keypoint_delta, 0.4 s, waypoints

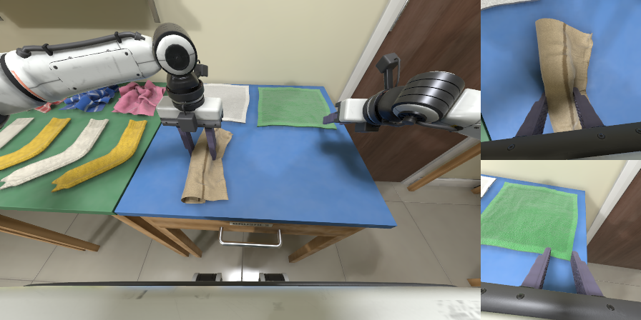R 297 325 417, 3 71 70, 100 0 -4, 41. L -105 356 302, 0 100 0, 100 0 -6, 47. Base. Head 0 52. Camera 1177, 0 78 62, 100 0 0

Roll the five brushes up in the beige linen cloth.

R500500500 L501497500490499500510499499 B500500500 E501500
